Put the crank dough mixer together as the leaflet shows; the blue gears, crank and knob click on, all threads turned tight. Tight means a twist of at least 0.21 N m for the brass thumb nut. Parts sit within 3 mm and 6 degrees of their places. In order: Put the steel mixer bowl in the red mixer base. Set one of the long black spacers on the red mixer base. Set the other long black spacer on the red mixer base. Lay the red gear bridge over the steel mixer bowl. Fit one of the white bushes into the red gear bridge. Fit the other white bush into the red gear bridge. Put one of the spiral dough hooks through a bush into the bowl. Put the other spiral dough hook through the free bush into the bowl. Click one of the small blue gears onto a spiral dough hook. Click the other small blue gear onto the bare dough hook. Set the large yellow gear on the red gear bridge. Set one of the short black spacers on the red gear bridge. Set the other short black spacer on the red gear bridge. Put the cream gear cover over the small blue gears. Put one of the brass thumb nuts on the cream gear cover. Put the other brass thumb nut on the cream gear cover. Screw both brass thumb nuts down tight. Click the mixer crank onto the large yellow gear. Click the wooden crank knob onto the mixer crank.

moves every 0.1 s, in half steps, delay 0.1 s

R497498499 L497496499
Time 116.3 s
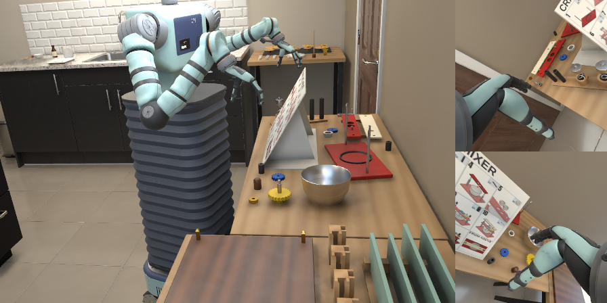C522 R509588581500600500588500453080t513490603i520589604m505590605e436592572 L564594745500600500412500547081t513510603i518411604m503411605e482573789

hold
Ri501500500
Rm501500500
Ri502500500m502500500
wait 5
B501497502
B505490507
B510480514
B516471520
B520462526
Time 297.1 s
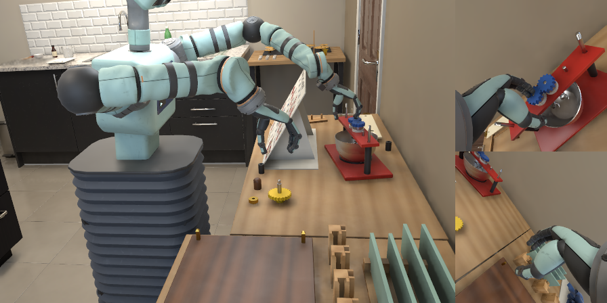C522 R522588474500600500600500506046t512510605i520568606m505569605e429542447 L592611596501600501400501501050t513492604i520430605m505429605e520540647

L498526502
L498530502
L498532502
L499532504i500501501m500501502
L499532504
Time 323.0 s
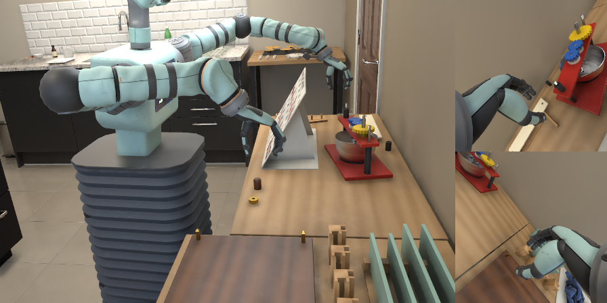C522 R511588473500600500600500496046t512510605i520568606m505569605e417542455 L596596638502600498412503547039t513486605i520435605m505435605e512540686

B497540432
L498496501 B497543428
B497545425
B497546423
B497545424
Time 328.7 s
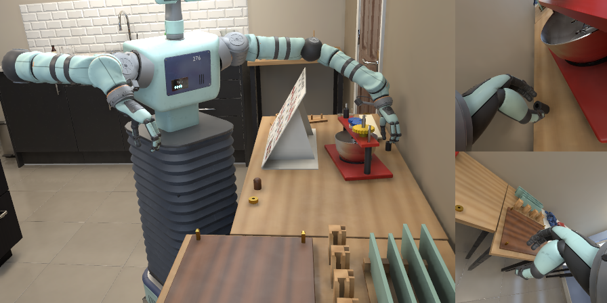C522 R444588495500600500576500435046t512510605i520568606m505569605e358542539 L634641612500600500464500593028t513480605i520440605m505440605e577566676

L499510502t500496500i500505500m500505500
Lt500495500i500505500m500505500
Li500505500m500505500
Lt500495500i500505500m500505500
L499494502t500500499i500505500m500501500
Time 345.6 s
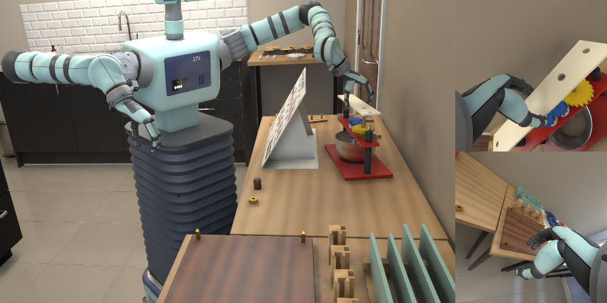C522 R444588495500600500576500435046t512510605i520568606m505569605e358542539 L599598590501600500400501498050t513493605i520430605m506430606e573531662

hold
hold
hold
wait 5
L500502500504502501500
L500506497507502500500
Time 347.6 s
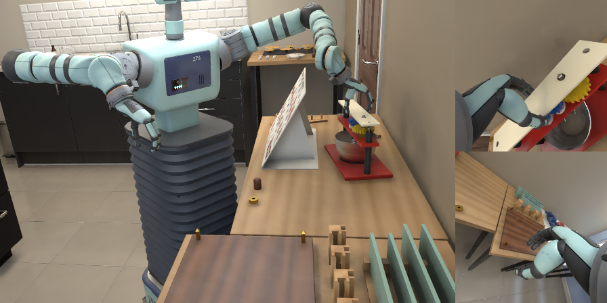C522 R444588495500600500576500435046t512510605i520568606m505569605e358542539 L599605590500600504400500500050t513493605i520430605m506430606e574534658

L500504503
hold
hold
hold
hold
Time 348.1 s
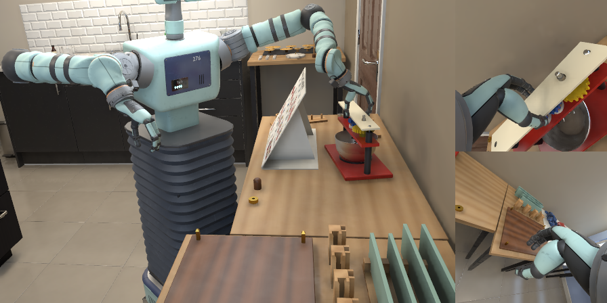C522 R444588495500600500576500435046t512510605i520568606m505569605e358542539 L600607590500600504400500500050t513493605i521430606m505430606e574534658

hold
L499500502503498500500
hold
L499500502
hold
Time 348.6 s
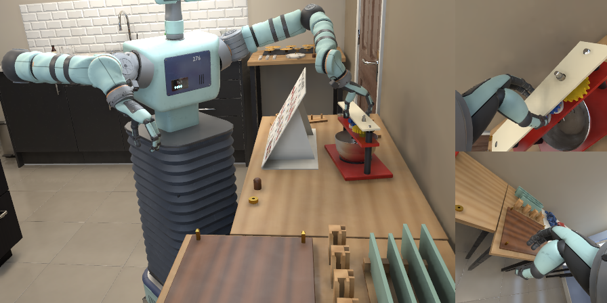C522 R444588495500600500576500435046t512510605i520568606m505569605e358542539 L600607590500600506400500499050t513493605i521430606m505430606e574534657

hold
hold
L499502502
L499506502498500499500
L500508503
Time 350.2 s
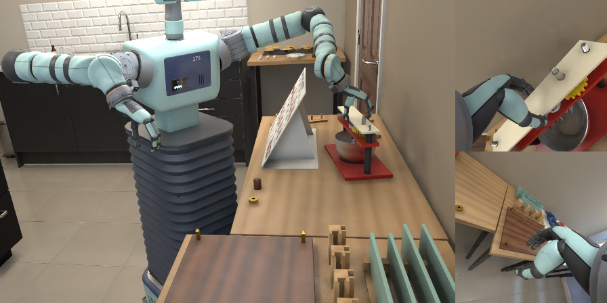C522 R444588494500600500576500435046t512510605i520568606m505569605e358542539 L599611590501600505400501499050t512493605i521430606m505430606e575536657

Lt501496500i499502500m500503499
L500496503t501500500i500500501m500501500
Lt500501500i500499500m500499500
Lt500502500i500498500m500498500
Lt500502500i500497499m500497500
L499494502t500503500i500497500m500497500
L499480502t500504500i500495500m500494500
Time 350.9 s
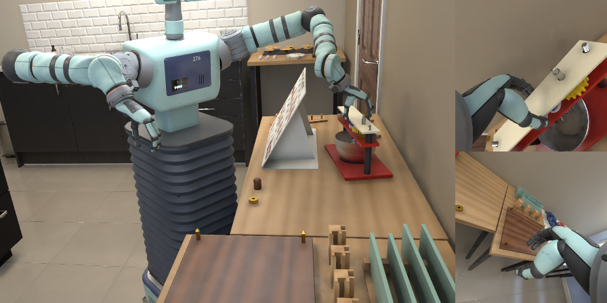C522 R444588495500600500576500435046t512510605i520568606m505569605e358542539 L600611590501600505400501499055t513495605i520428606m505428606e575536657

L496462499
L475446487500504500500
L454438472500506500500
L433446456500508500500
L417462447499510502500
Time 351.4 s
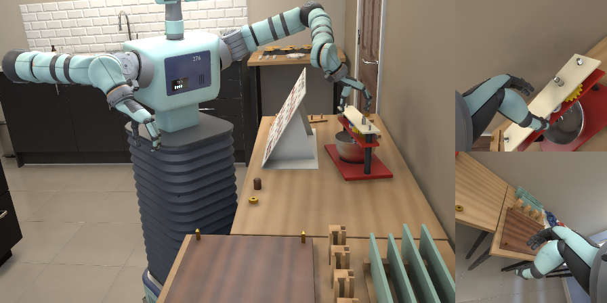C522 R444588495500600500576500435046t512510605i520568606m505569605e358542539 L595600587501600504400501501064t513499605i520423606m505422606e573531656

L412478444499510502500
L412490444499512502500
L412504444499512502500
L414518445499512502500
L417530447499512502500
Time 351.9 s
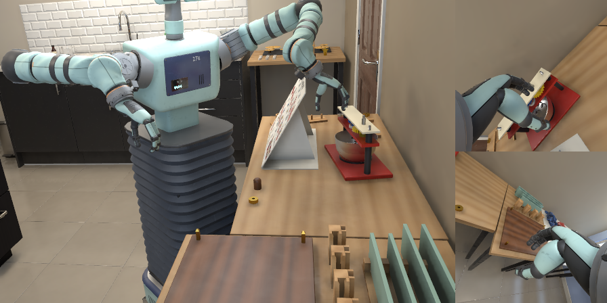C522 R444588494500600500576500435046t512510605i520568606m505569605e358542539 L571596571501600504401501512064t513499605i520423606m505422606e568526640

L419540449497510500500
L422546451497510500500
L424550452499512502500
L424550452499512502500
L422550454497512500500
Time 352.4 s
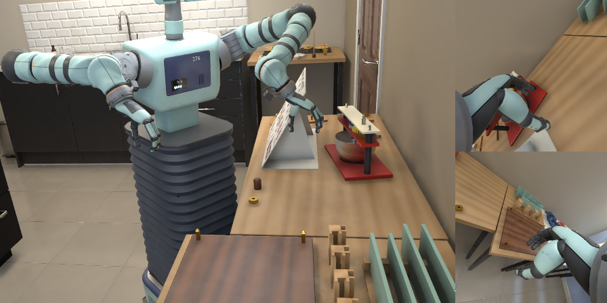C522 R444588494500600500576500435046t512510605i520568606m505569605e358542539 L549608556501600503402500522064t513499605i520423606m505422606e558532619

L422550454496512502500
L424550452496512502500
L424550452497512500500
L424550452497512500500
L426550452497510500500
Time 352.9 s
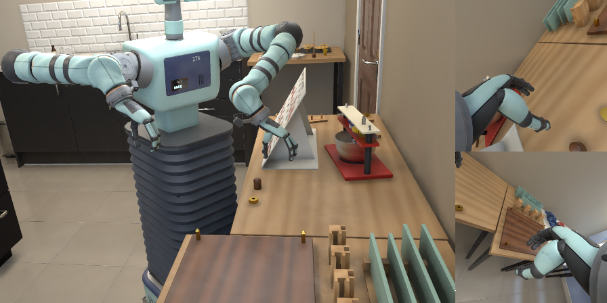C522 R444588494500600500576500435046t512510605i520568606m505569605e358542539 L527623542501600502405500533064t513499605i520423606m505422606e544544602

L431548455497510500500
L443542463497510500500
L457536474497508500500
L477530488
L492522497
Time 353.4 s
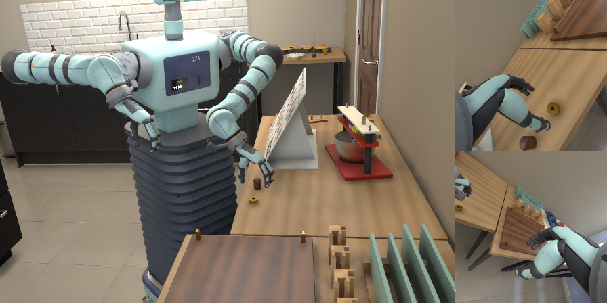C522 R444588494500600500576500435046t512510605i520568606m505569605e358542539 L509636530501600501409500541064t513499605i520423606m505422606e528558593

L500510500499500502500
L502500501
hold
hold
L500510503t500496500i500504500m500505500
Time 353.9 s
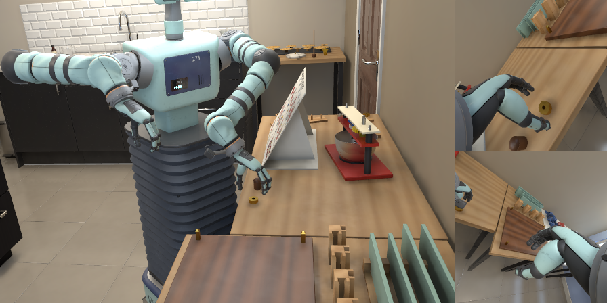C522 R444588494500600500576500435046t512510605i520568606m505569605e358542539 L508639529500600501409500541064t513499605i520423606m505422606e526561593

L499524502
L499530502
L499528502t500497500i500503500m500505500
L500520503t500497500i500504500m500505500
L500510503t500497500m500505500
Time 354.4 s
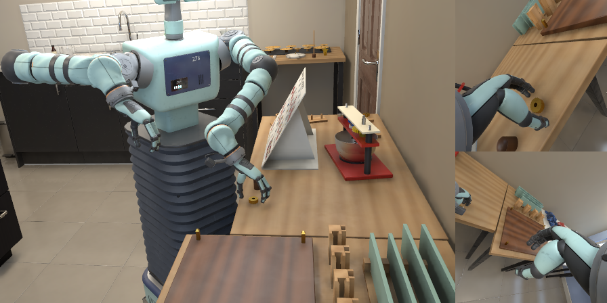C522 R444588494500600500576500435046t512510605i520568606m505569605e358542539 L508647529500600501409500541054t513495605i520428606m505428606e524566593

Lt500497500i500504500m500505500
Lt500496500i500504500m500505500
Li500504500m500506500
Lt500496500i500505500m500506500
Lt500496500i500505500m500506500
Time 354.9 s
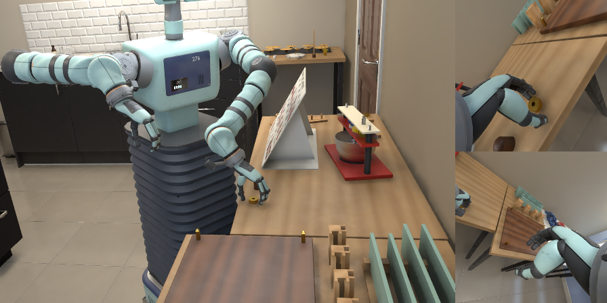C522 R444588494500600500576500435046t512510605i520568606m505569605e358542539 L508648529500600501409500541043t513490605i520433606m505436606e524568593

Lt500496500i500506500m500506500
Lt500496500i500506500m501506500
Lt500495500i500506500m501506500
Lt500495500i500506500m500506500
Lt500495500i500507500m500506500
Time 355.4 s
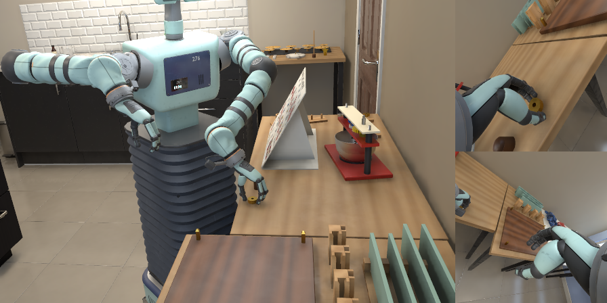C522 R444588494500600500576500435046t512510605i520568606m505569605e358542539 L508648529500600501409500541029t513484605i520442606m506445606e524568593

Lt500494500i500507500m500506500
L500494503t500499499i500507499m500501499
L502480504i500507500
L508464506t500496499i500502499m500504498
L528448513500498500500t500490499i499502499m500506499
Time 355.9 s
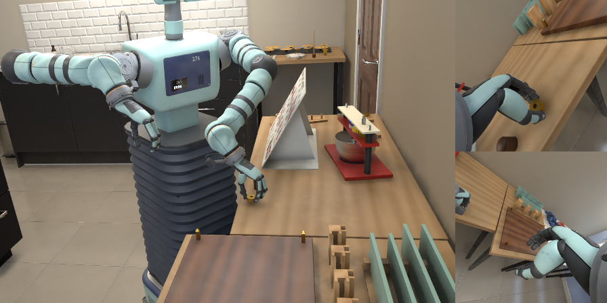C522 R444588494500600500576500435046t512510605i520568606m505569605e358542539 L509645529500600501409500541022t513484604i521450606m506448606e525566593

L552440520500496500500t501486498i499503498m500507498
L573442526500494500500t501485497i499505498
L585448529500494500500m499508497e562452530
L588452532500492500500
L588452532500492500500
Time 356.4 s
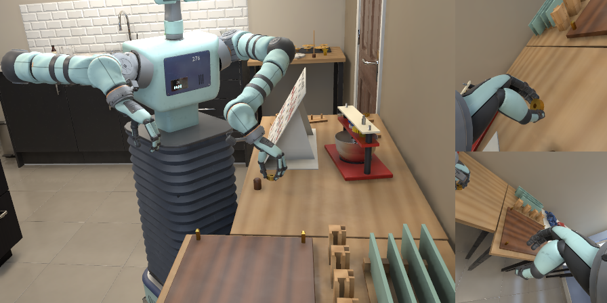C522 R444588494500600500576500435046t512510605i520568606m505569605e358542539 L526631535500600500407500537020t513481605i521450605m506448606e539554598

L588454532502492501500
L587454531503492500500
L589452530501492498500
L589452530500492500500
L588454532500492500500
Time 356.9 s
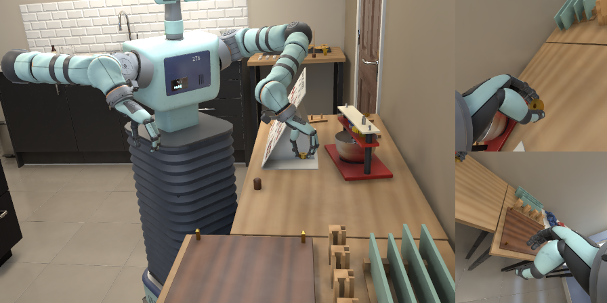C522 R444588494500600500576500435046t512510605i520568606m505569605e358542539 L551619542500600500405500530020t513481605i521450605m505448606e554544611

L588454532500492500500
L588452532500492500500
L588452532501492498500
L588454532501494498500
L588454532500494500500
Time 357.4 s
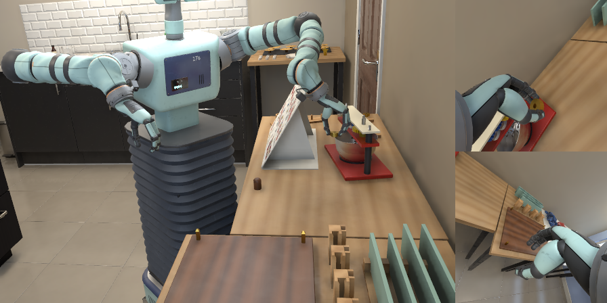C522 R444588494500600500576500435046t512510605i520568606m505569605e358541539 L575607551500600501403500523020t513481605i521450605m505448606e564538625

L587454531498492499500
L580458529498492499500
L568466525500494500500
L555478520501496498500
L532496513
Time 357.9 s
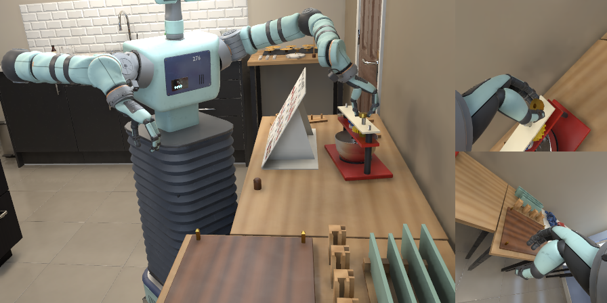C522 R444588495500600500576500435046t512510605i520568606m505569605e358541539 L595597557499600500402499518020t513481605i521450605m505448606e569536635

L513510507
L504510505
hold
hold
L499496502
hold
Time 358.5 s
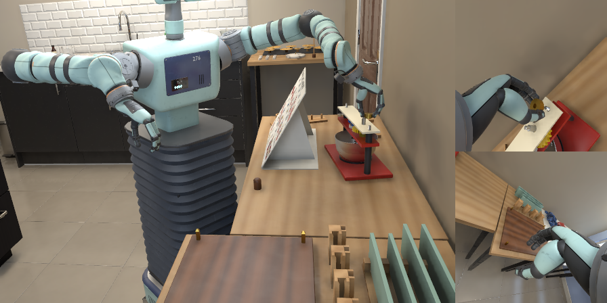C522 R444588495500600500576500435046t512510605i520568606m505569605e358541539 L600598559500600501401500517020t513481605i521450605m505448606e570538636

hold
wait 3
L502506501505500496500
L504516498513500492500
L502520497513500492500
L501518498506500495500
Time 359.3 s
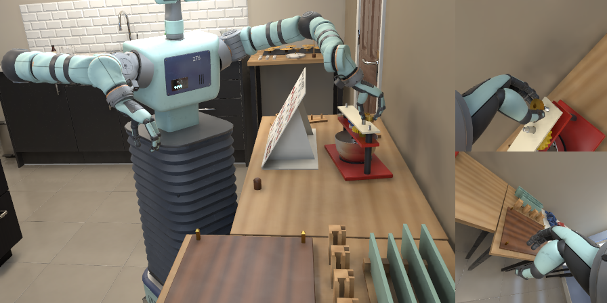C522 R444588495500600500576500435046t512510605i520568606m505569605e358541539 L600601558504600507401502517020t513481605i521450605m505448606e569539633

L500514503502500497500
L499508504
L499506504
L500506503e497504493
L500508503e497502493
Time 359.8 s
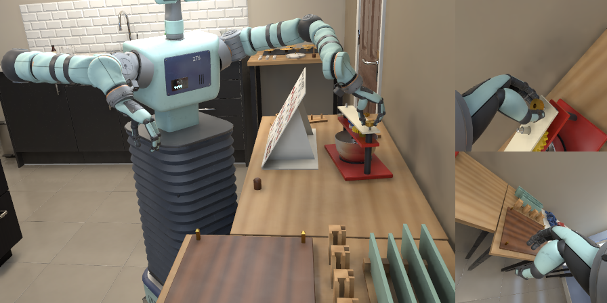C522 R444588495500600500576500435046t512510605i520568606m505569605e358541539 L601605558506599509402504517020t513481605i521450605m505448606e568541631

L499506502
L499502502
hold
hold
hold
Lt500493499i499503499m500504498
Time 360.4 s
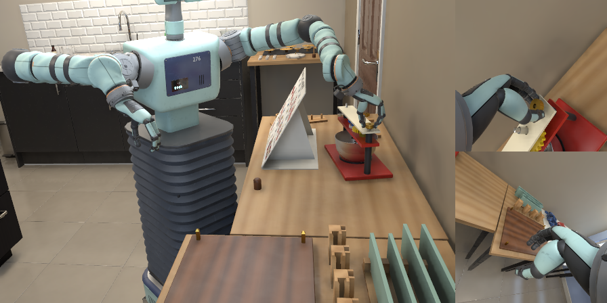C522 R444588495500600500576500435046t512510605i520568606m505569605e358541539 L601606558506599509402504517020t513481605i521450605m505448606e568541630

Lt501500500i500500501m500501500
Lt500501500i500499500m500499500
Lt500502500i500498500m500498500
Lt500502500i500498500m500498500
L499494502t500503500i500497500m500497500
L499480504t500507500i500489500m500489499
L500464507t500510500i500484500m500485499
L495454521499506502500t500507500
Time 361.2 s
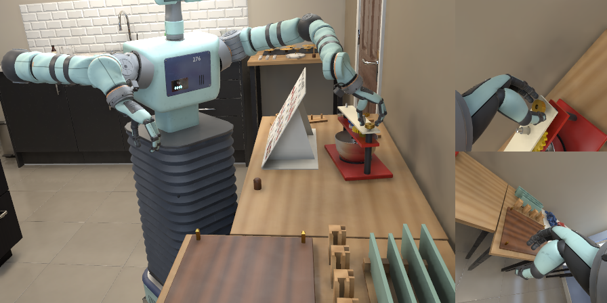C522 R444588494500600500576500435046t512510605i520568606m505569605e358542539 L601604558506599509402504517033t513487605i521443606m505441606e568540630

L490450537499516502500t500502500i499492500
L488462553498524503500t500499500m500498500
L486478564499530504500t500498500
L486486567499534504500
L486488564499534504500
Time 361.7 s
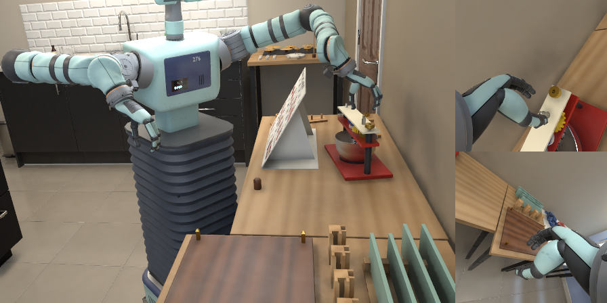C522 R444588495500600500576500435046t512510605i520568606m505569605e358541539 L598595570505600506407503536047t513491605i520432606m506431606e572534647

L485488565499534504500
L485488565498534506500
L485488565498534506500
L485486565499534504500
L485488565499534504500
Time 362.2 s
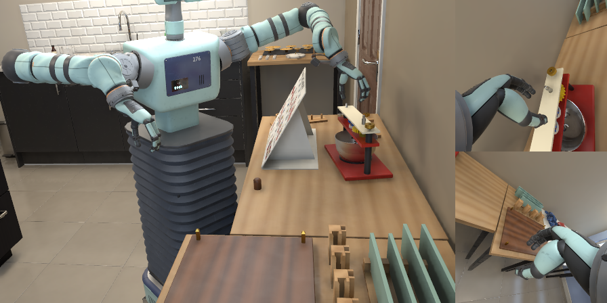C522 R444588495500600500576500435046t512510605i520568606m505569605e358542539 L593592587504600503423501564047t513490605i520432606m506431606e574534672

L483488564498534506500
L485488561498532506500
L487488559498530503500
L488490551498526503500
L489492539499522504500
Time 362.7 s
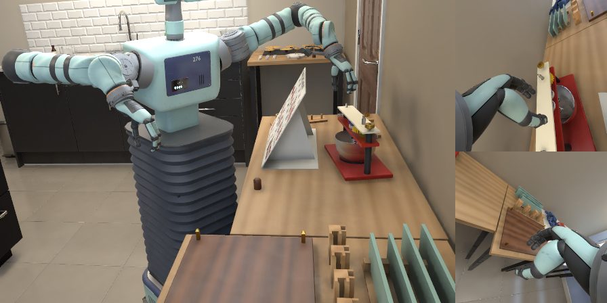C522 R444588495500600500576500435046t512510605i520568606m505569605e358542539 L589589603501600500446500584047t513490605i520432606m506431606e568534694

L493494527500516503500
L495494516500508503500
L497496510
L499496504500502500500
hold
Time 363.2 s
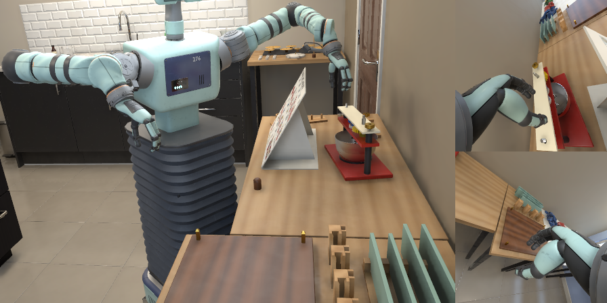C522 R444588495500600500576500435046t512510605i520568606m505569605e358542538 L588588609499600500455499589047t513490605i520432606m506431606e564534701

hold
hold
B501500506
B503501517
B505502529
L502500501 B506502539
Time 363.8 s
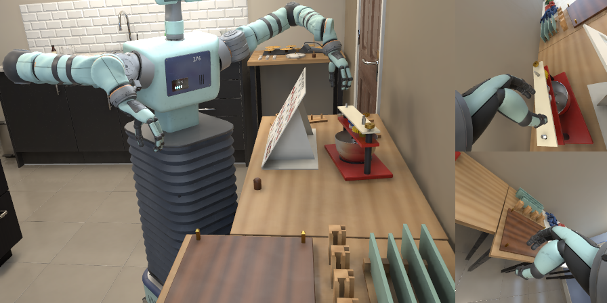C522 R446588494500600500577500437046t512510605i520568606m505569605e361542536 L588588610500600500454500589047t513490605i520432606m506431606e563534704

B508502549
B510503559
B511504566
B511504571
B512504575
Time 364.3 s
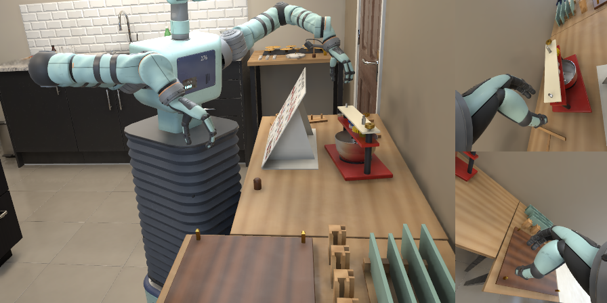C522 R481588495500600500589500454046t512510605i520568606m505569605e388542519 L596588638500600500437500577047t513490605i520432606m506431606e552534723

B512505577
B512505576
B512504574
B511504570
B510504564
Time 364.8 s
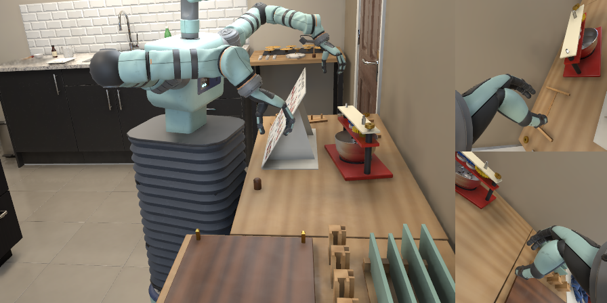C522 R528588508500600500598500481046t512510605i520568606m505569605e431542504 L597588678499600500417500556047t513490605i520432606m506431606e530534747

B509503557
B508502547
B506502537
B504502526
B502501515
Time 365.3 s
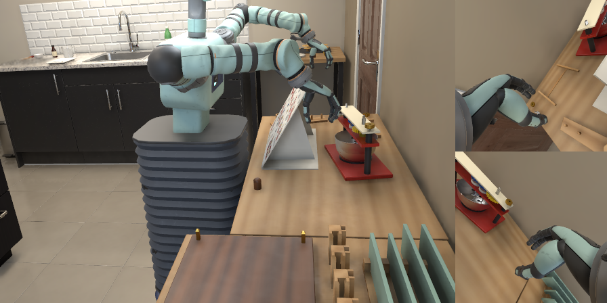C522 R557588524500600500600500501046t512510605i520568606m505569605e463542501 L590588705499600500408500538047t513490605i520432606m506431606e511534759

hold
hold
hold
hold
hold
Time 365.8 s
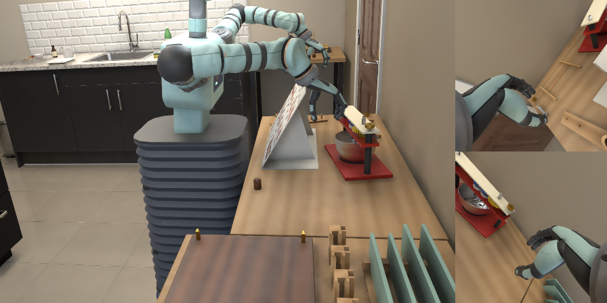C522 R560588527500600500600500504046t512510605i520568606m505569605e467542501 L589588708500600500407500536047t513490605i520432606m506431606e509534760

hold
hold
hold
L509508502500498500500
L526520505500494500500
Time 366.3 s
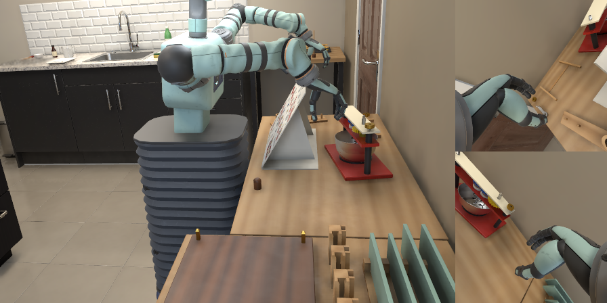C522 R560588527500600500600500504046t512510605i520568606m505569605e467542501 L589588708499600500407500536047t513490605i520432606m506431606e509534760

L544536507500488500500
L558548513500484500500
L568556515500482498500
L572560514502482498500
L572562514502482498500
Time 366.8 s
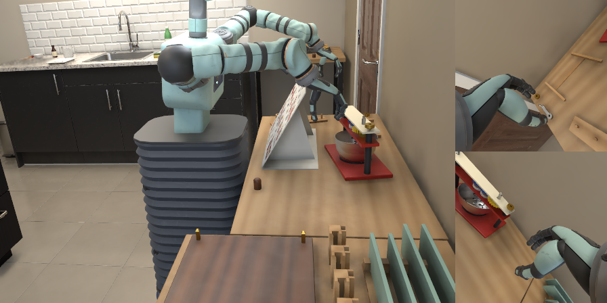C522 R560588527500600500600500504046t512510605i520568606m505569605e467542501 L604601711499600499403499523047t513490605i520432606m506431606e521537756

L572562514502480498500
L572560514502480498500
L574560513500480498500
L575562515500480498500e561542451
L573562516502482498500e560546445
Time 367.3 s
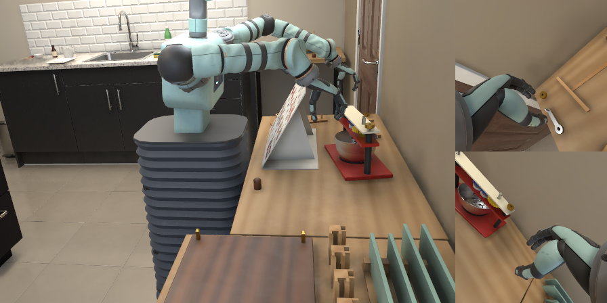C522 R560588527500600500600500504046t512510605i520568606m505569605e467542501 L625619715498600499400499505047t513490605i520432606m506431606e538547747

L570556514502482498500e557550439
L566554511502482498500e550558437
L553548510501486496500
L538542508501490496500
L519532504502494498500
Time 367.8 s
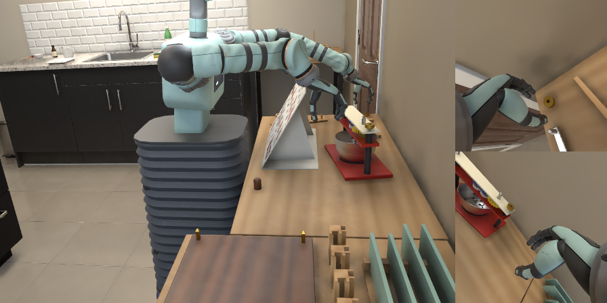C522 R560588527500600500600500504046t512510605i520568606m505569605e467542501 L642635718499600500400499490047t513490605i520432606m506431606e552560732

L505522503
L500508502
hold
hold
L501512494t500497500i500503500m500503500
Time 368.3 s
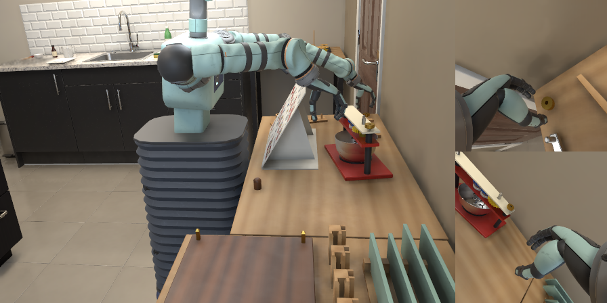C522 R560588527500600500600500504046t512510605i520568606m505569605e467541501 L645639718500600500401500489047t513490605i520432606m506431606e554566727

L503526487t500495500i500505500m500506500
L504530489
L502528491t500495500i500506500m500506500
L499522496t500496500i500506500m500506500
L498510498t500495500i500506500m500506500
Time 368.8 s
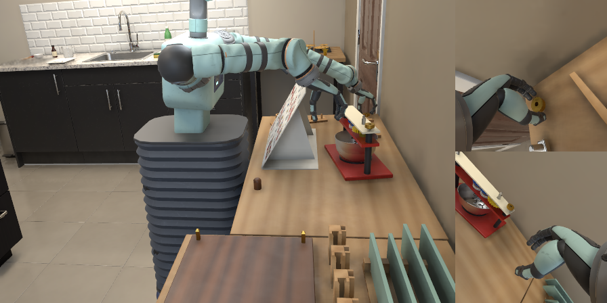C522 R560588527500600500600500504046t512510605i520568606m505569605e467542501 L646647716500600500401500489035t513485605i520438606m505438606e556572722

Lt500495500i500507500m500506500
Lt500495500i500507500m500506500
Lt500495500i500507500m500506500
L498494500t500499499i500502499m500506499
L496480499t500495499i500503499m500502499
